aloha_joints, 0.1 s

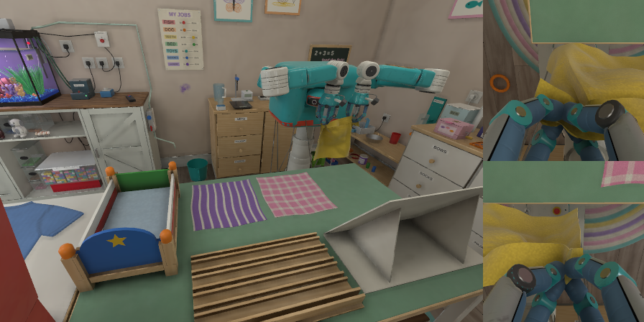R joints 92 42 -63 129 -78 95 63, 289 -89 222, 0 0 -100, -72 -70 0, 3, tips 0 -6 124, 10 0 123, 0 10 123, -6 0 123. L joints 92 36 -62 126 -81 96 64, 290 61 220, 1 0 -100, 70 -71 1, 0, tips 0 6 121, 8 0 121, 0 -7 124, -9 0 122. Torso joints 393. Base. Camera 1100 -691 546, -84 23 -50, 25 97 3
[1.601, 0.621, -1.090, 2.194, -1.408, 1.682, 1.117, 0.00, 0.000, 0.006, 0.121, 0.008, 0.000, 0.121, 0.000, -0.007, 0.124, -0.009, 0.000, 0.122, 1.601, 0.728, -1.097, 2.257, -1.368, 1.650, 1.101, 0.02, 0.000, -0.006, 0.124, 0.010, 0.000, 0.123, 0.000, 0.010, 0.123, -0.006, 0.000, 0.123, 0.393, 0.000, 0.000, 0.000]

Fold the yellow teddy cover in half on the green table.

[1.575, 0.604, -1.121, 2.248, -1.446, 1.658, 1.174, 0.00, 0.000, -0.025, 0.090, -0.032, 0.000, 0.072, 0.000, 0.037, 0.066, 0.033, 0.000, 0.070, 1.577, 0.706, -1.129, 2.312, -1.410, 1.627, 1.163, 0.00, 0.000, 0.030, 0.086, -0.035, 0.000, 0.067, 0.000, -0.034, 0.068, 0.035, 0.000, 0.068, 0.393, 0.000, 0.000, 0.000]
